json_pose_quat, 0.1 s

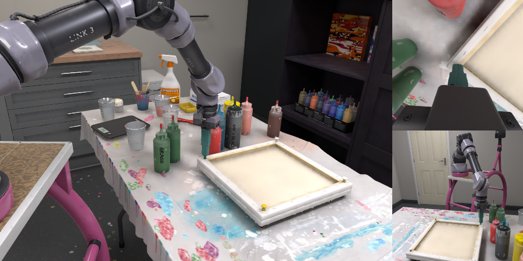R 679 450 79, 0 0 -100, 87 -49 0, 0. Camera 595 -552 597, 5 91 -40, 100 -4 3
{"arm": {"position": [0.679, 0.450, 0.079], "rotation": [0.000, 0.863, 0.506, 0.002], "gripper": 0.000}}

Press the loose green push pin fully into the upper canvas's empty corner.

{"arm": {"position": [0.676, 0.447, 0.062], "rotation": [0.001, 0.863, 0.505, -0.001]}}
